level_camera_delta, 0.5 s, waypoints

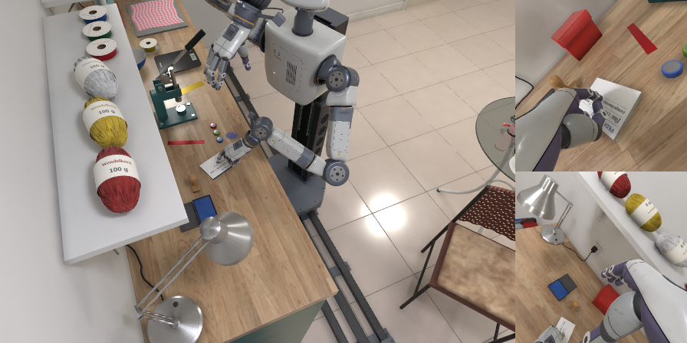R -70 621 778, -1 100 -1, -72 -2 -69, 96, tips 15 -12 123, 21 106 124, 4 106 125, -13 107 122, -28 104 102. L -97 1114 847, -5 100 -1, 97 6 22, 0, tips 32 -78 94, 29 -110 121, 6 -40 64, -10 -38 59, -22 -37 54. Base. Camera 1135, 0 81 58, 100 0 0

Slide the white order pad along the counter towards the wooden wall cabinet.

R500500500 L500510500t501500500i500500500m500500500r500500500l500500501 B500500500
